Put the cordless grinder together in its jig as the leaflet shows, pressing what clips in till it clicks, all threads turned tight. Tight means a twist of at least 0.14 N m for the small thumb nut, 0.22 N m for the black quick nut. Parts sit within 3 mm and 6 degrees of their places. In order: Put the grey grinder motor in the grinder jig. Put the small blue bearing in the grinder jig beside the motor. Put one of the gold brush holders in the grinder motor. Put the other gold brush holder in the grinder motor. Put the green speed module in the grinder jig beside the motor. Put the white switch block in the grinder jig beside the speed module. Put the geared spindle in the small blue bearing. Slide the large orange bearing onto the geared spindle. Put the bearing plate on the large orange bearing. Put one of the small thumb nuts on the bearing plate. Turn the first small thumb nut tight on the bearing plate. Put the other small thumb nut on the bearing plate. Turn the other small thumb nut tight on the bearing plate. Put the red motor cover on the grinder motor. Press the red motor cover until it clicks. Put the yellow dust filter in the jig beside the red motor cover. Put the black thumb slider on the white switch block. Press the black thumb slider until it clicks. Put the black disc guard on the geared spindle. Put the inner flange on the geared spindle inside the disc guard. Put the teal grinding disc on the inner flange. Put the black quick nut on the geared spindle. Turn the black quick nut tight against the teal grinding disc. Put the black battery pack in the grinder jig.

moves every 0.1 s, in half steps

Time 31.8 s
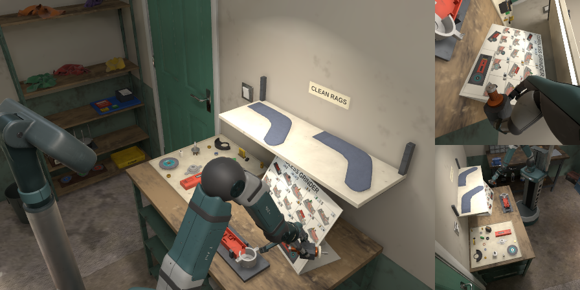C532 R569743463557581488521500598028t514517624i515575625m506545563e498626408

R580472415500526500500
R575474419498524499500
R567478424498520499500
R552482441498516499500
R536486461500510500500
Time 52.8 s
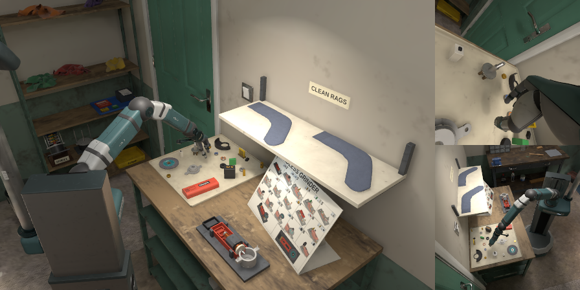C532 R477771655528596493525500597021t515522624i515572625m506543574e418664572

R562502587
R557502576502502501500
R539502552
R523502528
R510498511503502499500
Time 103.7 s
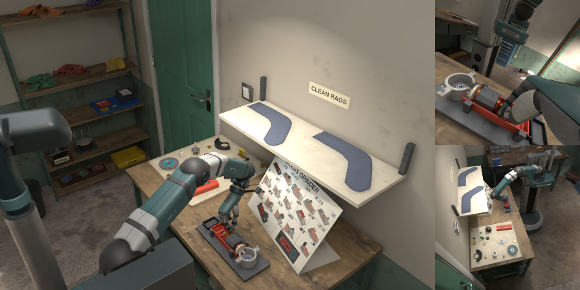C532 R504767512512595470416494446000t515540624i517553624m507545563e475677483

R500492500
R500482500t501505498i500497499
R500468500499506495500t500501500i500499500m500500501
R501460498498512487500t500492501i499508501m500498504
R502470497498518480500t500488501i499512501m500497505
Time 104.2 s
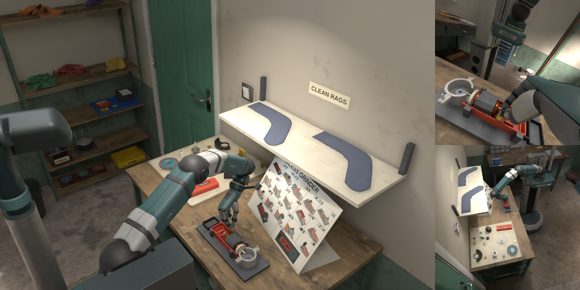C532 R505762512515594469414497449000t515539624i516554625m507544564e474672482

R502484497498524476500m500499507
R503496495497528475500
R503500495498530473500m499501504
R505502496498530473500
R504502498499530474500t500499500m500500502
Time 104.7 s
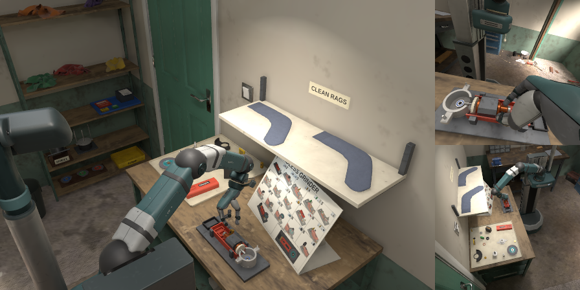C532 R506760511528588462406517471010t516529624i516565626m506543572e472666480

R505500496498530476500m500500502
R505500496498532476500m500500502
R505502496500532477500
R507502497500532477500
R505502496502534478500
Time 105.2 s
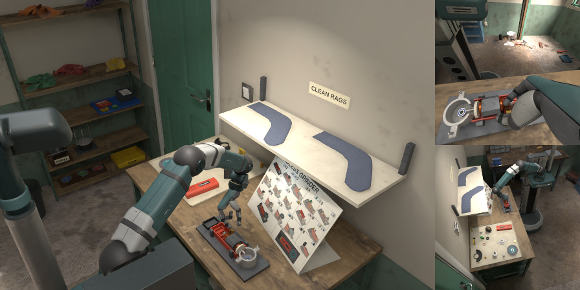C532 R507760510533581453407537497011t516529624i516565626m506543574e472662478

R505500496502534478500
R507500497501534479500
R507502497503534480500
R507502497503534480500
R505500496503534480500
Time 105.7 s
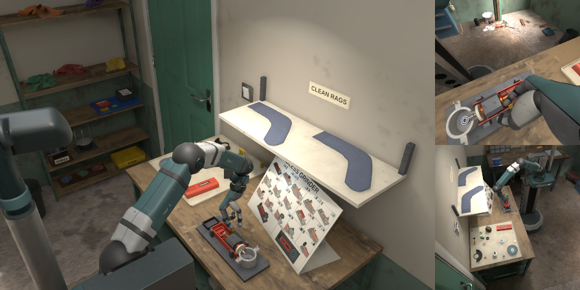C532 R508760509533576444417552522011t516529624i516565626m506543574e471658475

R508500495503536483500
R508500495503536483500
R508500495503536483500
R508500495505536484500
R508500495505536484500
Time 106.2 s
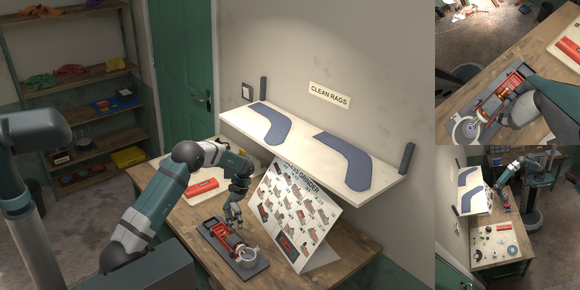C532 R510760507524573436440563549011t516529624i516565626m506543574e471654472

R507500497505536484500
R507500497506536487500
R508498495506538487500
R508498495506538487500
R508500495507538488500
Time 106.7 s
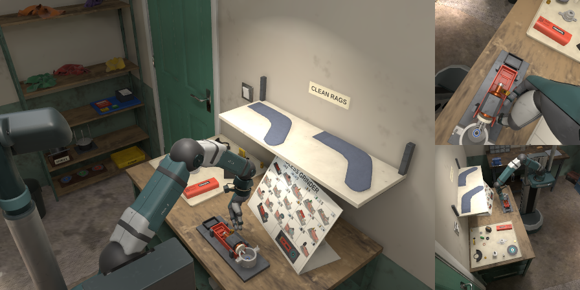C532 R511760506511574433467566568011t516529624i516565626m506543574e471650469

R508500495507536488500
R509500494507536488500
R507500492507538488500
R506498494509538489500
R506498494508538491500
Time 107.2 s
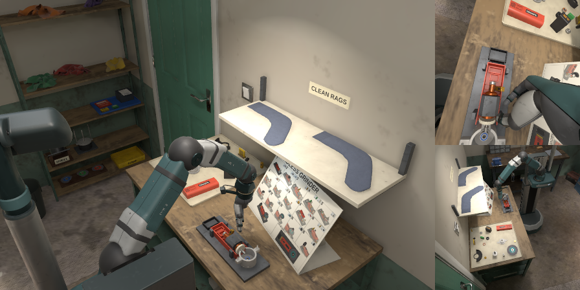C532 R512760505497578437499563578011t516529624i516565626m506543574e471646465

R508498495508538491500
R509500494510538492500
R507500492510536492500
R507498492510536492500
R507498492511538493500
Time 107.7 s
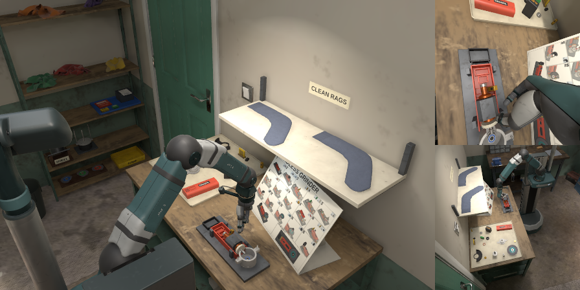C532 R514760504485582446526556578011t516529624i516565626m506543574e470643461

R507500492511538493500
R507498492511538493500
R507500492513538494500
R505498491513536494500
R505500491512534496500
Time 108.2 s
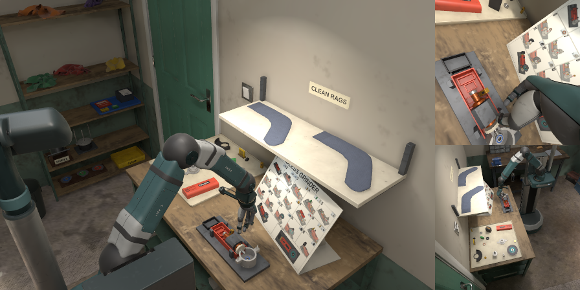C532 R515760503474589462555546570011t516529624i516565626m506543574e469639456

R506500494511530497500
R505500496508520498500
R502500497504512498500
hold
hold
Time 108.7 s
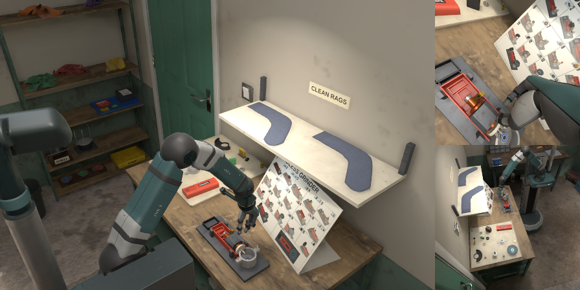C532 R516760502470592474569540561011t516529624i516565626m506543574e468637455

R500500500500500500500
hold
B501500500
B509500500
B524500499
B541500498
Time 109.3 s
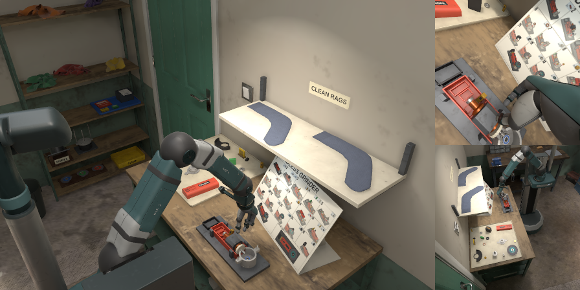C532 R514760505470592474569540561011t516529624i516565626m506543574e466637458

B552500496
B555500496
B550500496
B538500497
B521500498
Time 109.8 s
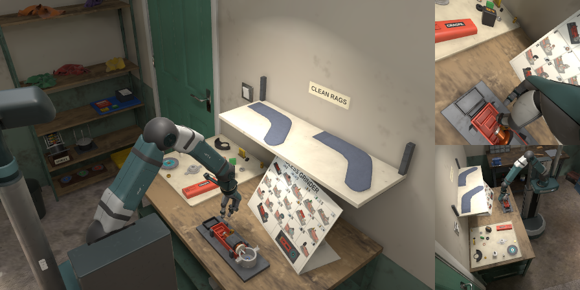C532 R500761524470592474569540560011t516529624i516565626m506543574e452637478

hold
hold
hold
hold
hold
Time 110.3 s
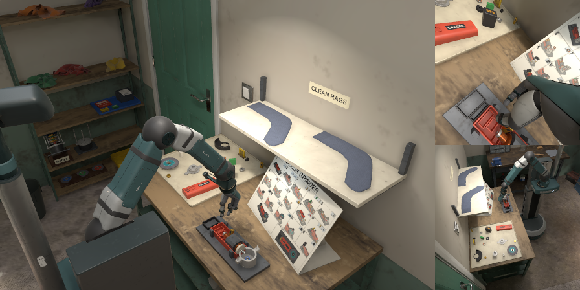C532 R499761526470592474569540560011t516529624i516565626m506543574e452637479

hold
hold
hold
R502502497
R509502489500502500500
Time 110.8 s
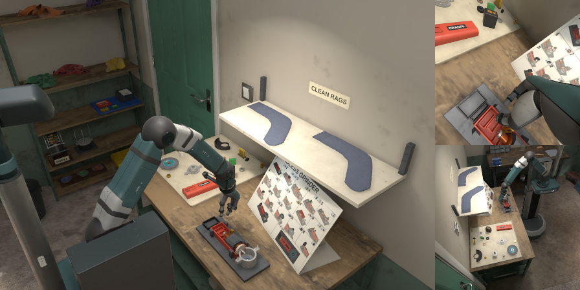C532 R499761526470592474569540560011t516529624i516565626m506543574e451637479

R520508475500508500500
R531512460500512500500
R537514450500514500500
R537512450500512500500
R528510466500508500500
